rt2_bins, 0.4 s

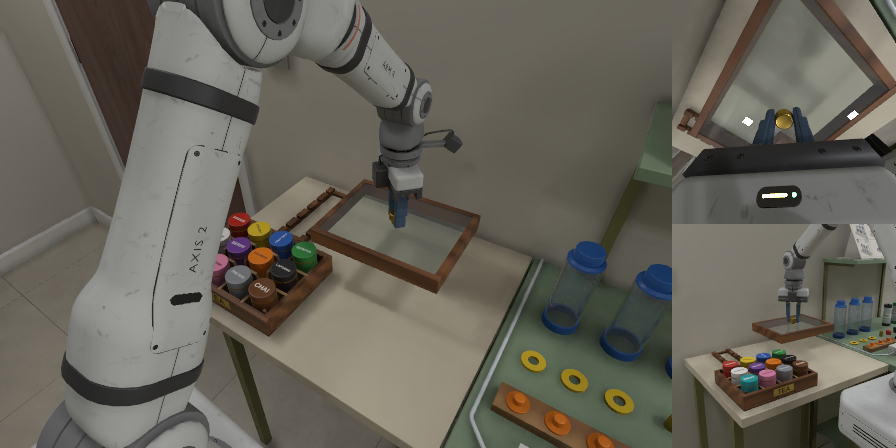R 598 37 143, 0 0 -100, -67 -74 0, 25. Base. Camera 53 -271 627, 60 50 -63, 61 -79 -5

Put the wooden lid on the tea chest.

0 83 185 128 127 130 126 255 128 128 128
